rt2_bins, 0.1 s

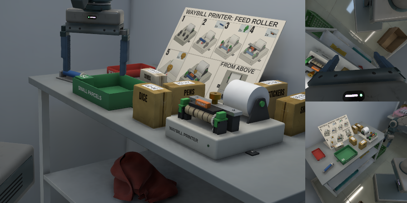R 274 -221 190, 0 0 -100, 0 100 0, 110. Base. Camera -666 -472 399, 95 13 -28, 14 -99 5

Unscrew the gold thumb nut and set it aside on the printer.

0 128 128 128 128 128 128 0 148 128 117
